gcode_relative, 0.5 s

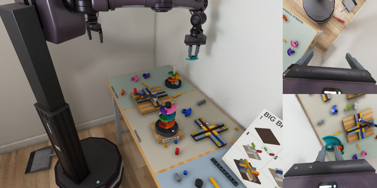R 558 -511 299, -1 0 -100, -65 76 0, 27. L 461 219 279, 0 0 -100, 0 100 0, 110. Base. Camera -476 -886 797, 65 48 -59, 58 -81 -2

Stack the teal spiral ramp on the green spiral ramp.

T1 G91 G1 X62.5 Y110.1 Z37.5 A-0.2 B0.1 C6.0 S22.6
T2 G91 G1 X0.2 Y0.6 Z-0.2
